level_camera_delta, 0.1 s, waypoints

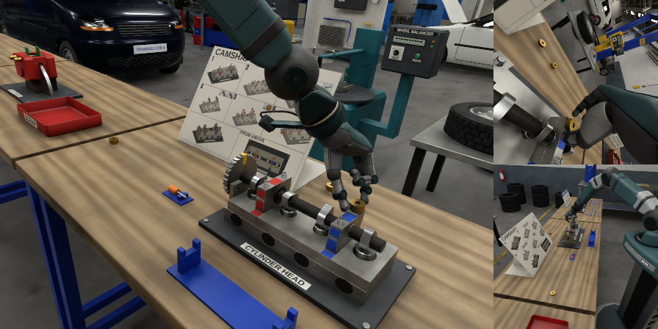R 200 300 493, 21 90 -38, 84 4 55, 20, tips 15 22 124, 16 71 125, 6 44 74. Base. Camera 1279, 3 45 89, 100 -7 0

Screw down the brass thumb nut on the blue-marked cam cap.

R500501499494494494501t500500500i500500500m501500499 B501500500
